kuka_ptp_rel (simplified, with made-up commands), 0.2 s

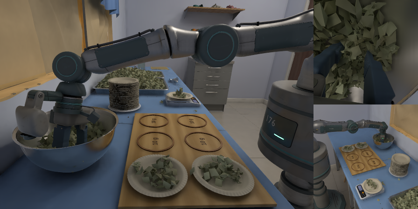R joints -4 91 15 18 66 23, 838 132 35, 12 30 -95, 39 86 32, 56. Torso joints 220. Base. Camera 617 531 342, -6 -94 -33, -100 5 3

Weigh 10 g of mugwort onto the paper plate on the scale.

PTP_REL {A1 0.38, A2 -3.23, A3 7.13, A4 0.70, A5 -3.74, A6 -1.95}
GRIP(43.1)
